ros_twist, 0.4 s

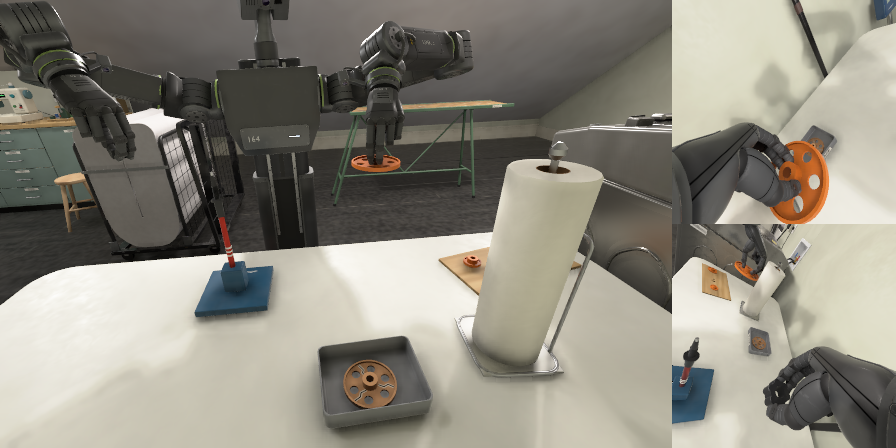R 511 -237 380, 0 0 -100, 65 76 0, 19, tips 13 23 105, 20 56 106, 5 53 105, -9 36 47, -18 35 43. L 508 192 339, 0 0 -100, -97 26 0, 19, tips 13 -23 104, 20 -54 105, 5 -54 105, -9 -35 47, -18 -35 43. Base. Camera 1058 42 487, -89 12 -45, 15 99 -4

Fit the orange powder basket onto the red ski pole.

right_twist: {linear: {x: -0.001, y: -0.001, z: 0.000}, angular: {x: 0.00, y: 0.00, z: 0.00}}
right_gripper: {position: 0.003}
right_thumb: {thumb_x: 0.000, thumb_y: 0.000, thumb_z: 0.000}
right_index: {index_x: 0.000, index_y: 0.000, index_z: 0.000}
right_middle: {middle_x: 0.000, middle_y: 0.000, middle_z: 0.000}
right_ring: {ring_x: 0.000, ring_y: 0.000, ring_z: 0.000}
right_little: {little_x: 0.000, little_y: 0.000, little_z: 0.000}
left_twist: {linear: {x: -0.001, y: -0.001, z: 0.001}, angular: {x: 0.00, y: 0.00, z: 0.00}}
left_gripper: {position: 0.004}
left_thumb: {thumb_x: 0.000, thumb_y: 0.000, thumb_z: 0.000}
left_index: {index_x: 0.000, index_y: 0.000, index_z: 0.000}
left_middle: {middle_x: 0.000, middle_y: 0.000, middle_z: 0.000}
left_ring: {ring_x: 0.000, ring_y: 0.000, ring_z: 0.000}
left_little: {little_x: 0.000, little_y: 0.000, little_z: 0.000}
cmd_vel: {linear: {x: 0.023, y: -0.016}, angular: {z: -0.208}}
